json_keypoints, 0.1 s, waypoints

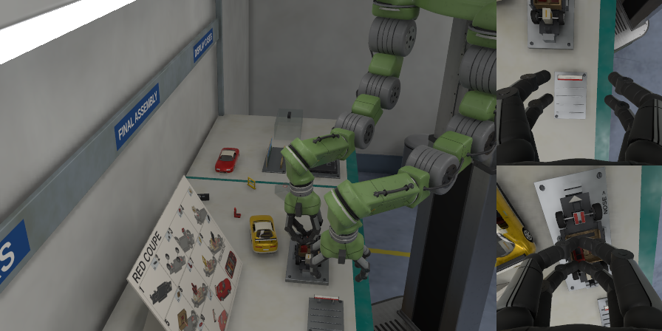R 487 64 69, -13 -2 -99, -76 64 9, 0, tips 18 -7 146, 18 6 146, -18 5 144, -18 -8 146. L 514 280 121, -20 -34 -92, -87 49 1, 75, tips 18 46 147, 18 -46 147, -18 -46 147, -18 46 147. Base. Camera 1076 1126 875, -33 -83 -44, -93 37 0
{"right": {"points": [502.4, 66.3, 188.3, 494.3, 57.4, 68.5, 479.0, 70.2, 70.2], "thumb": [18.4, -6.5, 146.2], "index": [18.4, 6.0, 146.3], "middle": [-18.4, 5.2, 144.1], "ring": [-18.4, -7.6, 145.5]}, "left": {"points": [538.0, 320.1, 231.5, 472.7, 303.2, 121.4, 555.7, 255.9, 120.9], "thumb": [18.4, 45.7, 146.7], "index": [18.4, -45.8, 146.8], "middle": [-18.4, -46.0, 147.0], "ring": [-18.4, 46.1, 146.9]}, "base": [0.0, 0.0, 0.000]}

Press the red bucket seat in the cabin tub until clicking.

{"right": {"points": [503.3, 69.2, 186.5, 493.5, 58.1, 67.0, 478.3, 70.9, 68.7], "thumb": [18.4, -2.6, 145.3], "index": [18.4, 0.2, 144.5], "middle": [-18.4, 3.9, 144.4], "ring": [-18.4, -3.4, 144.3]}, "left": {"points": [535.8, 319.7, 232.6, 471.8, 303.3, 121.6, 554.9, 256.1, 121.9], "thumb": [18.4, 45.5, 146.6], "index": [18.4, -45.7, 146.7], "middle": [-18.4, -46.4, 147.0], "ring": [-18.4, 46.5, 146.9]}, "base": [0.2, 0.0, 0.001]}
